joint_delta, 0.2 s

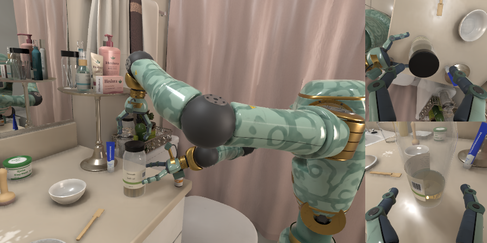R joints 58 -9 -77 82 -8 -60 153, 448 231 61, 80 49 -35, 52 -85 1, 81, tips 0 -42 96, 0 49 96. L joints 101 50 -77 82 87 -104 -129, 472 259 178, 9 2 -100, 94 34 9, 57, tips 0 35 96, 0 -32 96. Torso joints 343. Camera 126 686 359, 43 -87 -25, -89 -46 7

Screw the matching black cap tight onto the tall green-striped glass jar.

R527537514622587387461503t500492500i500500501 L513594522619457554519526t500514501i500483501 T497
